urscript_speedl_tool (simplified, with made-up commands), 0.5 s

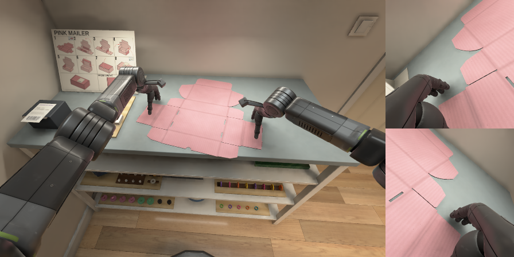R 263 525 510, -1 100 -5, 18 5 98, 96, tips 15 -12 123, 21 106 124, 4 106 125, -13 107 122, -28 104 102. L -185 521 649, -1 100 -5, -18 -5 -98, 96, tips 15 12 123, 21 -106 124, 4 -106 125, -13 -107 122, -28 -104 102. Base. Head 2 45. Camera 1409, 0 73 69, 100 0 0

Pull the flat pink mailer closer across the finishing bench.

right: speedl(in_tool([0.000, 0.000, 0.000, 0.00, 0.00, 0.00]), a=5)
right: rq_move(0)
right: set_thumb([0.000, 0.000, 0.000])
right: set_index([0.000, 0.000, 0.000])
right: set_middle([0.000, 0.000, 0.000])
right: set_ring([0.000, 0.000, 0.000])
right: set_little([0.000, 0.000, 0.000])
left: speedl(in_tool([0.001, -0.001, 0.001, 0.00, 0.00, 0.00]), a=5)
left: rq_move(0)
left: set_thumb([0.000, 0.000, 0.000])
left: set_index([0.000, 0.000, 0.000])
left: set_middle([0.000, 0.000, 0.000])
left: set_ring([0.000, 0.000, 0.000])
left: set_little([0.000, 0.000, 0.000])
set_base([0.000, 0.000, 0.000])
set_head([0.00, 0.00])
